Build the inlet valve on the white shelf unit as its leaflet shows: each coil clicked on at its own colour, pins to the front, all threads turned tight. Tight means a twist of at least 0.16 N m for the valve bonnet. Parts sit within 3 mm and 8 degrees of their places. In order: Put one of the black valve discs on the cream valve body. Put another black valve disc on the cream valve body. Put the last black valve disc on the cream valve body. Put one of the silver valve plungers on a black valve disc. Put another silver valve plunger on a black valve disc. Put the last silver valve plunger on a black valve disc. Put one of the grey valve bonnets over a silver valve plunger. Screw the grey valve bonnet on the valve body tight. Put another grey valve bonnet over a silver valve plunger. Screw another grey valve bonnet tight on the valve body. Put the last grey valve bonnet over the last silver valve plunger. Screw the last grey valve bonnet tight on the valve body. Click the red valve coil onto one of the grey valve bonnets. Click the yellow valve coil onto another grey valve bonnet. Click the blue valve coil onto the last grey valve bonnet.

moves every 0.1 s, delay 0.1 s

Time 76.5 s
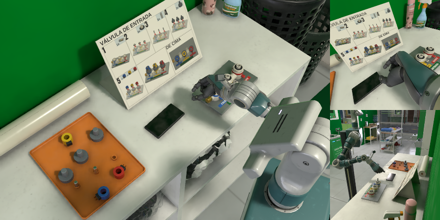C555 R526779464428570499504505600013t515527624i515567626m507544574r490540566l478539560e628771399

R455505463501495498500e472515509
R455505463501496498500
R456505463500496497500
R455505464500496497500
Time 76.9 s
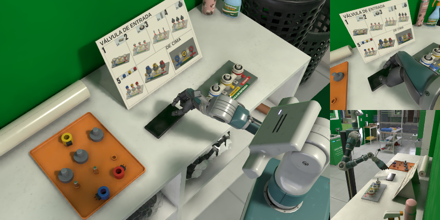C555 R508781449431572496498504600013t515527624i515567626m507544574r490540566l478539560e614779401

R455505464501496497500
R455505463501496497500e459514502
R456504463501495497500
R456505464501495498500
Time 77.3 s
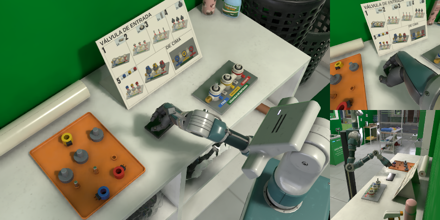C555 R489783434434575493492502600013t515527624i515567626m507544574r490540566l478539560e596785402

R456505464500496498500
R456505463501496497500
R456504463501496497500e455505490
R456505463501496498500e457503490
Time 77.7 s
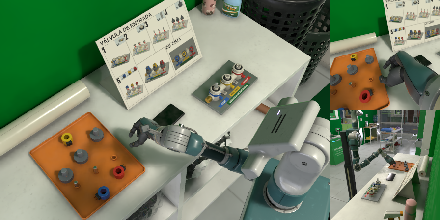C555 R471786419438578490487502599013t515527624i515567626m507544574r490540566l478539560e577789397

R457504464501496498500e458501488
R458504465501496498500e460495498
R461504467501496498500e463489511
R466504471501497498500e467488513
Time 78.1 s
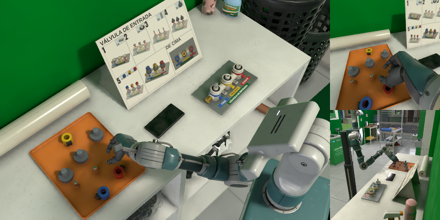C555 R453788405441580488481500598013t515527624i515567626m507544574r490540566l478539560e560787396

R471504475500497498500e470488511
R474502477e473489508
R479502481500498499500e477489507
R483501484501498499500e481489507
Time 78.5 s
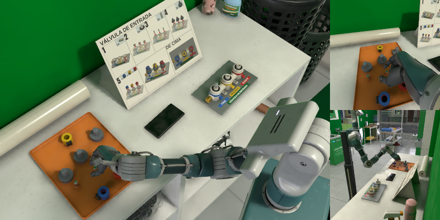C555 R442789395443581487478500598013t515527624i515567626m507544574r490540566l478539560e549783399

R488501489e485490508
R492501492500499499500e489492507
Re494496505
R499499497
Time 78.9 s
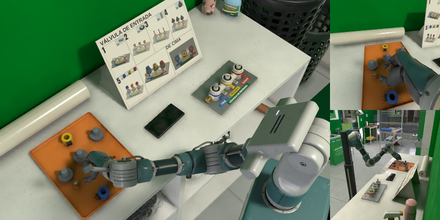C555 R438790392444582487477500597013t515527624i515567626m507544574r490540566l478539560e544779401

hold
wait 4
R502500499
hold
hold
